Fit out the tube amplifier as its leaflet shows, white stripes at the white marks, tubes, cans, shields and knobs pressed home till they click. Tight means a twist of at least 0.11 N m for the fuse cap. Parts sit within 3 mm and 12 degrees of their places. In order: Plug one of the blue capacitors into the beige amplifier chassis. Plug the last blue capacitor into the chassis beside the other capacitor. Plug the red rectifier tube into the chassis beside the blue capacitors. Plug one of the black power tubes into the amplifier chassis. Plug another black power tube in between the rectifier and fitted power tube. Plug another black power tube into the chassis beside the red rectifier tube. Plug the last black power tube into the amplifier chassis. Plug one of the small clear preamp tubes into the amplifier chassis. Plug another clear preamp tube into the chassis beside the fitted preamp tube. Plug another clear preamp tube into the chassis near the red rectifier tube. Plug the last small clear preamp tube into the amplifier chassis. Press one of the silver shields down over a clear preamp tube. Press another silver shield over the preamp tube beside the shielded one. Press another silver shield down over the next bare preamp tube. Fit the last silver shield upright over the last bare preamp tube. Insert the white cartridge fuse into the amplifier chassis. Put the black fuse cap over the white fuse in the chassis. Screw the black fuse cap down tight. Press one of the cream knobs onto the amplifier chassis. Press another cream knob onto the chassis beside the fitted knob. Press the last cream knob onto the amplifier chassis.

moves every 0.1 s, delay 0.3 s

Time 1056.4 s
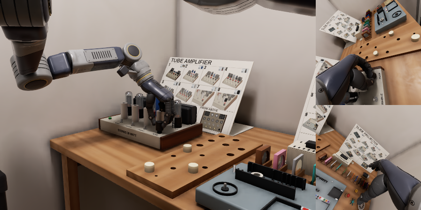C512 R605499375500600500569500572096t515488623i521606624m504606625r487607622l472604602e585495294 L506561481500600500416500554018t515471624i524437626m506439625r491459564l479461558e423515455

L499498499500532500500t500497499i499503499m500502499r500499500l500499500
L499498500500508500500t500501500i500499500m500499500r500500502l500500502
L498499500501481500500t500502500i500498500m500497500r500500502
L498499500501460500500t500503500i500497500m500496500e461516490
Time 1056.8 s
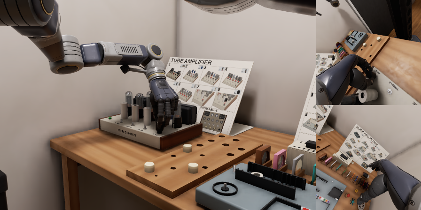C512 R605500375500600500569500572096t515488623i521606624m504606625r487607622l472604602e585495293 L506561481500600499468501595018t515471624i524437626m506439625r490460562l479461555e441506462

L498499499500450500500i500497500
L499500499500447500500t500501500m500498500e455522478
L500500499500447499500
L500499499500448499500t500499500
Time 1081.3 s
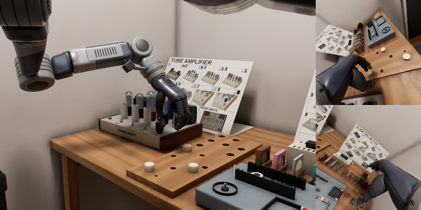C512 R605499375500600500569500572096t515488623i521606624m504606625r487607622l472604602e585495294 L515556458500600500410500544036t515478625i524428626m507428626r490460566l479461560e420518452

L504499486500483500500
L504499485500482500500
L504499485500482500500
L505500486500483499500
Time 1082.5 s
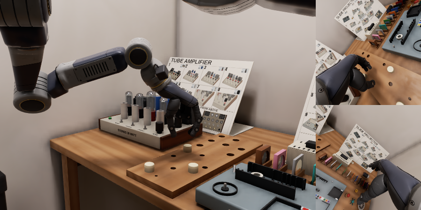C512 R605499375500600500569500572096t515488623i521606624m504606625r487607622l472604602e585495294 L522556439500600500406500465036t515478625i524428626m507428626r490460566l479461560e424531442

L506503482500483500500
L505506482501483500500
L505510483501484500500
L503516487500489500500e512506491
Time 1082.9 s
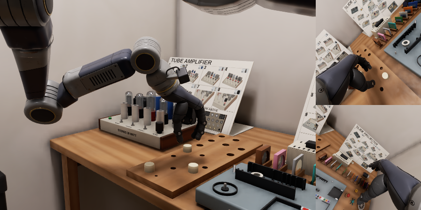C512 R605499375500600500569500572096t515488623i521606624m504606625r487607622l472604602e585495294 L525557431500600500419500441036t515478625i524428626m507428626r490460566l479461560e434537438

L502520493500493500500
L500519497
L499515499
L498508500
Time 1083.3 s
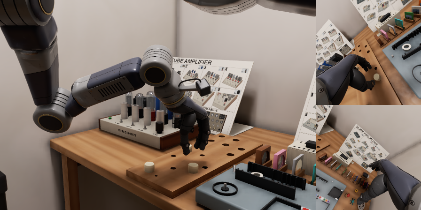C512 R605499375500600500569500572096t515488623i521606624m504606625r487607622l472604602e585495294 L527564426500600500432500427036t515478625i524428626m507428626r490460566l479461560e440541433

hold
hold
hold
hold
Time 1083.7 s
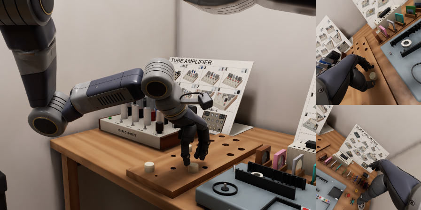C512 R605499375500600500569500572096t515488623i521606624m504606625r487607622l472604602e585495294 L527568425500600500432500427036t515478625i524428626m507428626r490460566l479461560e438542432

hold
L499500501
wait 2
L499500500
hold
L499501500
L499505500
L499510500
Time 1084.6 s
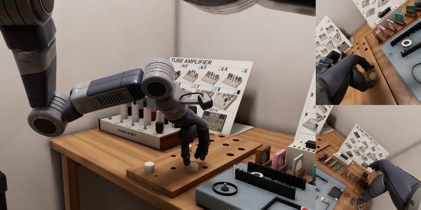C512 R605499375500600500569500572096t515488623i521606624m504606625r487607622l472604602e585495294 L527568426500600500432500427036t515478625i524428626m507428626r490460566l479461560e438542432

L499511499
L498509500
hold
L499501500
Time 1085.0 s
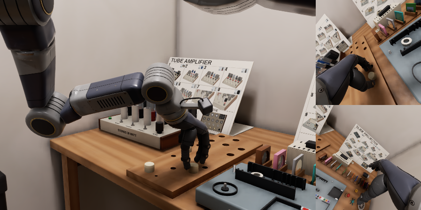C512 R605499375500600500569500572096t515488623i521606624m504606625r487607622l472604602e585495294 L527572426500600500432500427036t515478625i524428626m507428626r490460566l479461560e437542430

hold
Lt500493500i500507500m500506500
hold
Lt500493499i500507499m500506499
Lt500494499i500507499m500506499
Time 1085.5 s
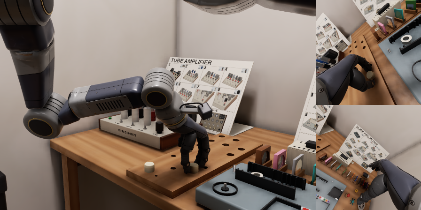C512 R605499375500600500569500572096t515488623i521606624m504606625r487607622l472604602e585495294 L527573426500600500432500427035t515478625i524428626m507428626r490460566l479461560e436542430

Lt500495500i500506500m500506500
Lt500501500i500501500m500502500
Lt501495498i499501499
Lt501490497i499503498m500502498r500500498l500500498
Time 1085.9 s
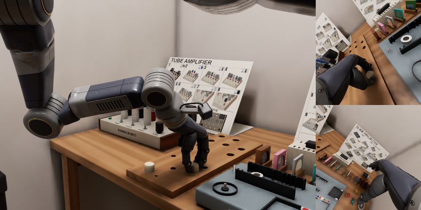C512 R605499375500600500569500572096t515488623i521606624m504606625r487607622l472604602e585495294 L527573426500600500432500427021t515472625i524436626m507435625r490460566l479461560e436542430

Lt501487496i499505498m499503498r500500497l501500497
Lt501489497m499504498
Lt501489497m500505498r500500497l501499497
L499498500i499506498r500500497
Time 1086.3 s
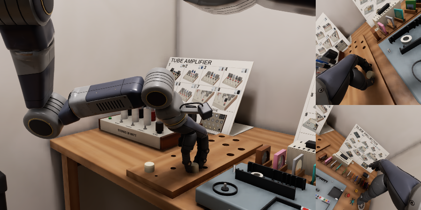C512 R605499375500600500569500572096t515488623i521606624m504606625r487607622l472604602e585495294 L527573426500600500432500427020t515471624i524436625m507436625r490460565l479461559e436542430

L498494500l500500498
L498488500i499506499r500500497l500500498
L496481505500498500500e505496507
L491473512500494500500r500499497l500499498e505495509
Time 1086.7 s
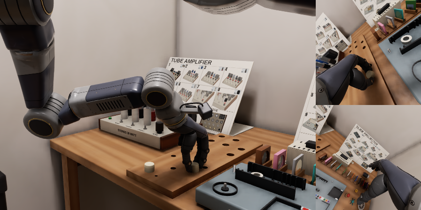C512 R605499375500600500569500572096t515488623i521606624m504606625r487607622l472604602e585495294 L527573426500600500432500427019t515470624i524436625m507436625r490460561l479460555e436542430

L484473522500490500500
L477479533500486500500
L474486538500483500500r499499498l500499498
L473493539500482500500e486499500
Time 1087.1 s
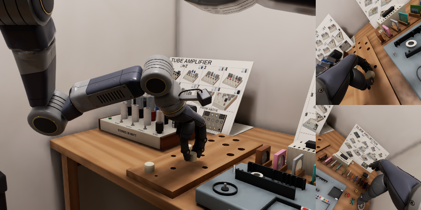C512 R605499375500600500569500572096t515488623i521606624m504606625r487607622l472604602e585495294 L525563430500600500437500423019t515470624i524436626m507436625r490460558l479460553e437541433

L474498538500482500500e487498500
L476499536500482500500r500498499
L477499534500483500500
L477500534500482501500
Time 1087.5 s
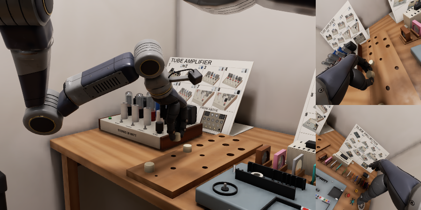C512 R605499375500600500569500573096t515488623i521606624m504606625r487607622l472604602e585495294 L514558447500600500459500409019t515470624i524436626m507436625r490459556l478458551e431540432

L477500533501482501500e496497503
L478499532501483500500e496496504
L478499532500482500500e498497505
L478500532500482500500e500497506
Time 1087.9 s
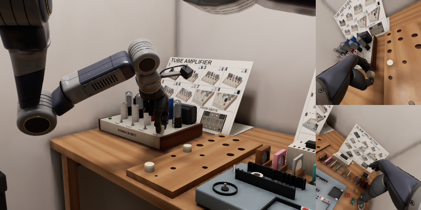C512 R605499375500600500569500572096t515488623i521606624m504606625r487607622l472604602e585495294 L504558462500600500485500401019t515470624i524436626m507436625r490457556l478458551e428540432

L478500533501482500500e500496507
L477499534501482500500e500494508
L476499534500483500500e501493510
L476500535500483500500e502492511
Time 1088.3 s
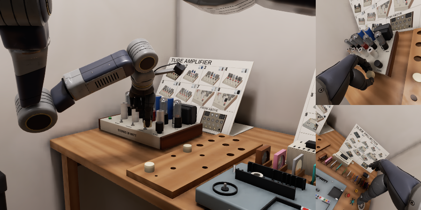C512 R605499375500600500569500572096t515488623i521606624m504606625r487607622l472604602e585495294 L494558477500600500513500401019t515470624i524436626m507436625r490457556l478458551e428539434

L475500537500482500500e502491513
L473499539501482500500e502489514
L474499538501484500500e502489514
L476501535501487500500e502489513
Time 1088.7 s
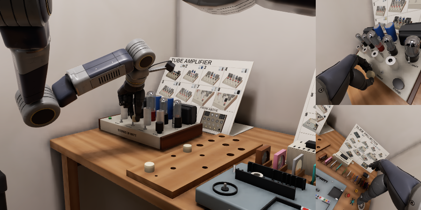C512 R605499375500600500569500572096t515488623i521606624m504606625r487607622l472604602e585495294 L484558493500600499539499408019t515470624i524436626m507436625r490457556l478458551e428535439

L481503527500491501500
L488505517500494500500
L494505508501497500500
L498503502
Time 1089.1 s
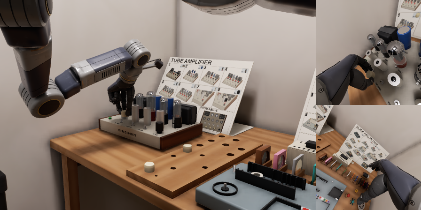C512 R605499375500600500569500572096t515488623i521606624m504606625r487607622l472604602e585495294 L473559509500600500559500419019t515470624i524436626m507436625r490457556l478458551e428531444

L499501499
hold
hold
hold
